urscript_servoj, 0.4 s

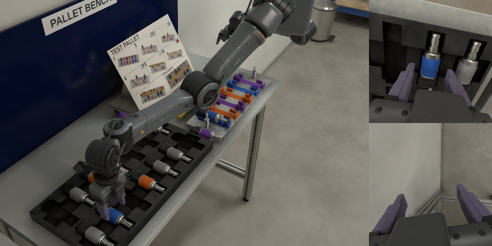R joints -33 -3 37 116 -14 -63 88, 230 -515 -18, 25 -35 -90, -93 19 -33, 94. L joints 38 34 36 40 30 -89 80, 430 737 77, 0 0 -100, 37 93 0, 58. Torso joints 539. Base. Camera 87 1380 948, 15 -77 -63, -98 -20 0
servoj([-0.5672, -0.0513, 0.6477, 2.0200, -0.2459, -1.0979, 1.5400]) # right
rq_move(0) # right
servoj([0.6572, 0.5932, 0.6340, 0.6997, 0.5234, -1.5553, 1.3948]) # left
rq_move(99) # left
set_torso([0.539])
set_base([0.000, 0.000, 0.0000])

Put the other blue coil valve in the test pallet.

servoj([-0.5674, -0.0505, 0.6471, 2.0189, -0.2451, -1.0972, 1.5395]) # right
servoj([0.6738, 0.5919, 0.6646, 0.6220, 0.4953, -1.4784, 1.4056]) # left
set_base([0.000, 0.000, 0.0002])
